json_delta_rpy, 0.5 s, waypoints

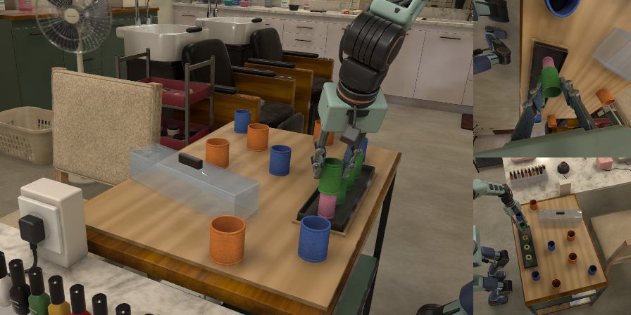R 403 100 116, 22 -39 -90, 87 49 0, 39. Base. Camera 231 885 443, 40 -84 -37, -90 -44 4

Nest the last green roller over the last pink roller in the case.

{"arm": {"position": {"x": -0.2, "y": 0.2, "z": -45.2}, "grip": 0.22}}
